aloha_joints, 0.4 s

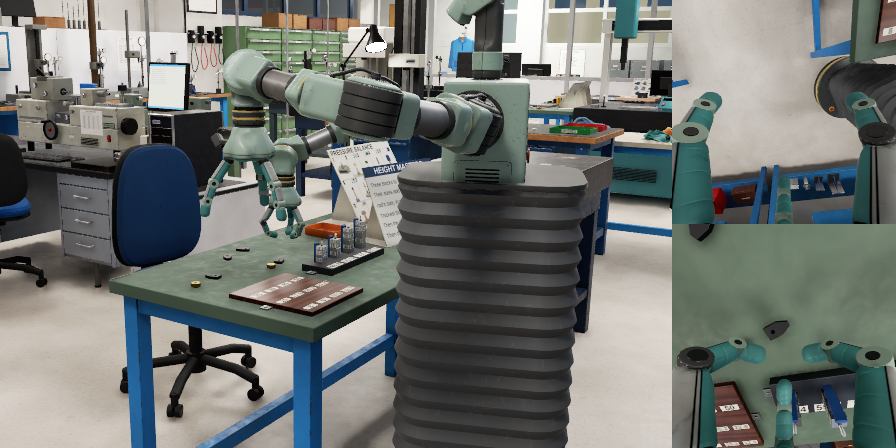R joints 84 39 -109 65 -107 80 -27, 586 -341 64, -1 0 -100, -87 -50 0, 44, tips 0 -30 132, 26 15 133, -26 15 133. L joints 113 71 -101 106 -122 121 -96, 424 419 304, 0 0 -100, 0 -100 0, 142, tips 0 82 147, 71 -41 147, -71 -41 147. Torso joints 435. Base. Camera -39 1744 582, 22 -95 -22, -97 -22 1
[1.967, 1.240, -1.765, 1.855, -2.124, 2.112, -1.680, 1.00, 0.000, 0.082, 0.147, 0.071, -0.041, 0.147, -0.071, -0.041, 0.147, 1.468, 0.687, -1.905, 1.138, -1.861, 1.389, -0.472, 0.31, 0.000, -0.030, 0.132, 0.026, 0.015, 0.133, -0.026, 0.015, 0.133, 0.435, 0.000, 0.000, 0.000]

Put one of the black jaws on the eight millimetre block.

[1.968, 1.241, -1.765, 1.855, -2.124, 2.112, -1.681, 1.00, 0.000, 0.082, 0.147, 0.071, -0.041, 0.147, -0.071, -0.041, 0.147, 1.390, 0.647, -1.891, 1.046, -1.855, 1.325, -0.481, 0.31, 0.000, -0.030, 0.132, 0.026, 0.014, 0.133, -0.026, 0.015, 0.133, 0.435, 0.000, 0.000, 0.000]
